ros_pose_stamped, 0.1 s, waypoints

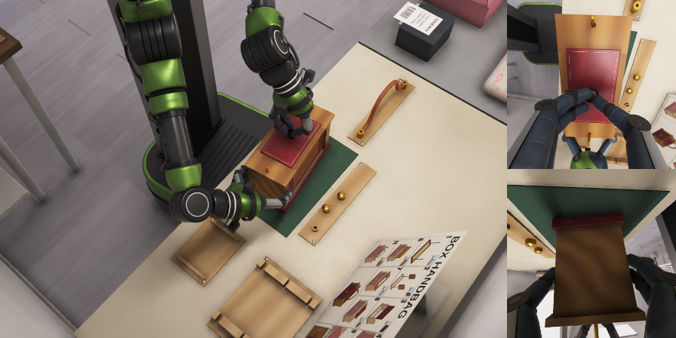R 415 -311 873, 0 81 -59, -100 0 0, 94, tips 0 -55 146, 12 56 147, -12 56 147. L 418 -207 969, -2 1 -100, 100 -7 -2, 4, tips 0 11 146, 12 -9 146, -12 -10 146. Base. Camera 763 -846 2039, -29 41 -86, 85 52 -4
right_pose: {position: {x: 0.4146, y: -0.3112, z: 0.8727}, orientation: {x: -0.629, y: 0.631, z: 0.322, w: 0.322}}
right_gripper: {position: 0.0944}
right_thumb: {thumb_x: 0.0000, thumb_y: -0.0554, thumb_z: 0.1459}
right_index: {index_x: 0.0115, index_y: 0.0561, index_z: 0.1469}
right_middle: {middle_x: -0.0115, middle_y: 0.0560, middle_z: 0.1469}
left_pose: {position: {x: 0.4179, y: -0.2072, z: 0.9687}, orientation: {x: -0.733, y: -0.680, z: 0.006, w: 0.010}}
left_gripper: {position: 0.0037}
left_thumb: {thumb_x: 0.0000, thumb_y: 0.0111, thumb_z: 0.1456}
left_index: {index_x: 0.0115, index_y: -0.0089, index_z: 0.1458}
left_middle: {middle_x: -0.0115, middle_y: -0.0105, middle_z: 0.1462}
base: {forward: 0.0000, left: 0.0000, turn_left: 0.000}

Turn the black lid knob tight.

right_pose: {position: {x: 0.4149, y: -0.3111, z: 0.8726}, orientation: {x: -0.629, y: 0.631, z: 0.322, w: 0.322}}
right_gripper: {position: 0.0798}
right_thumb: {thumb_x: 0.0000, thumb_y: -0.0448, thumb_z: 0.1468}
right_index: {index_x: 0.0115, index_y: 0.0467, index_z: 0.1478}
right_middle: {middle_x: -0.0115, middle_y: 0.0477, middle_z: 0.1477}
left_pose: {position: {x: 0.4195, y: -0.2073, z: 0.9689}, orientation: {x: -0.915, y: -0.403, z: -0.001, w: 0.000}}
left_gripper: {position: 0.0049}
left_thumb: {thumb_x: 0.0000, thumb_y: 0.0109, thumb_z: 0.1456}
left_index: {index_x: 0.0115, index_y: -0.0114, index_z: 0.1477}
left_middle: {middle_x: -0.0115, middle_y: -0.0105, middle_z: 0.1464}
base: {forward: 0.0002, left: 0.0008, turn_left: 0.000}
